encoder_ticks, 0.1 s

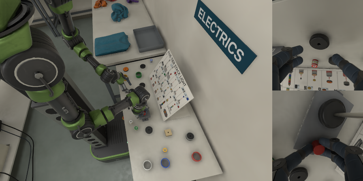R joints -24 -13 98 -4 -107 -8, 346 -106 54, 25 15 -96, 81 51 29, 12, tips 0 -16 144, 12 11 146, -12 14 147. L joints -55 -33 106 -45 -81 -30, 283 126 61, 44 -21 -87, 30 95 -8, 55, tips 0 36 146, 12 -35 146, -12 -35 146. Torso joints 740. Base. Camera 301 -519 947, 3 56 -83, 98 -19 -9
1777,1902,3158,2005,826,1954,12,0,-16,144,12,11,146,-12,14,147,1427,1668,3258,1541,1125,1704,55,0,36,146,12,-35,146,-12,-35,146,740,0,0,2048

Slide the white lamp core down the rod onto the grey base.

1782,1902,3159,2143,839,2298,0,0,-4,139,12,1,142,-12,1,141,1426,1669,3257,1541,1125,1704,55,0,36,146,12,-35,146,-12,-35,146,740,0,0,2048
